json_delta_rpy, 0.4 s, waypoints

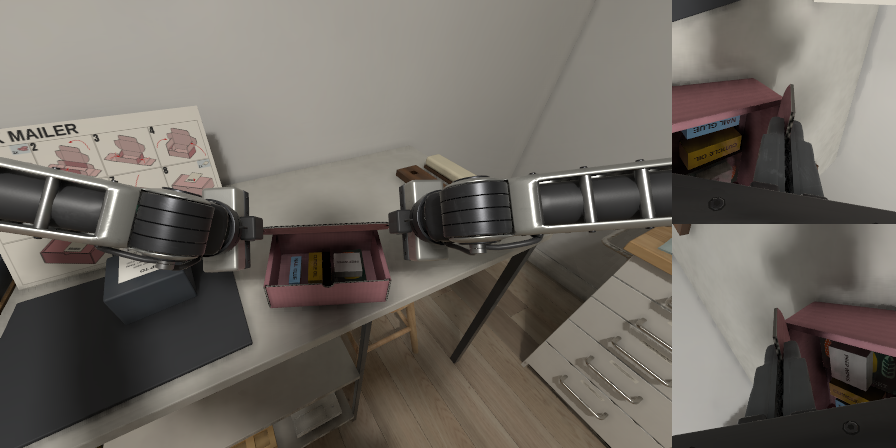R 490 -113 916, 71 15 -69, -69 -5 -72, 2. L 475 143 916, 72 -6 -69, 69 4 72, 2. Base. Head 0 40. Camera 125 -1 1226, 77 -1 -64, -1 -100 0

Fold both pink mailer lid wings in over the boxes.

{"right": {"position": {"x": 3.1, "y": 2.4, "z": 0.7}, "rotation": {"roll": 10.7, "pitch": 8.0, "yaw": -12.3}, "grip": 0.00}, "left": {"position": {"x": 2.6, "y": -0.8, "z": 1.6}, "rotation": {"roll": -11.6, "pitch": 6.5, "yaw": 12.2}, "grip": 0.00}}
